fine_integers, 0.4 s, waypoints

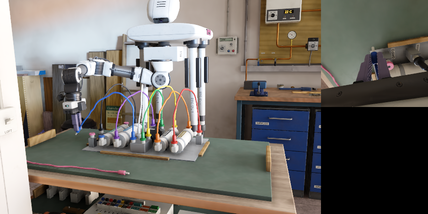R 722 -224 111, -1 6 -100, -100 -4 0, 13. Base. Camera 1785 527 429, -93 -32 -18, -32 95 -2
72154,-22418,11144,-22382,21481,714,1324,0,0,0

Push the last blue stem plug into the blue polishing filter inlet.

71575,-16582,13418,-20083,19805,4356,0,1,2,0
